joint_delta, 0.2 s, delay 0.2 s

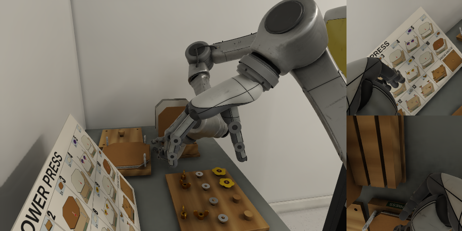R joints 73 36 -111 111 29 -90 -40, 626 -182 69, 85 -50 -13, -13 3 -99, 3, tips 16 37 134, 17 65 136, 7 47 74, -11 43 67. L joints 34 43 -26 144 37 -115 62, 519 218 257, 0 0 -100, -100 0 0, 104, tips 9 10 133, 25 -112 135, 6 -113 135, -11 -113 131. Torso joints 742. Base. Camera 599 571 454, -5 -94 -33, -100 5 2

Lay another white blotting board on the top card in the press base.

R520523510569516458511499t500500500i500499500m500500505r499500504 L499500499499498501499500 B500500500
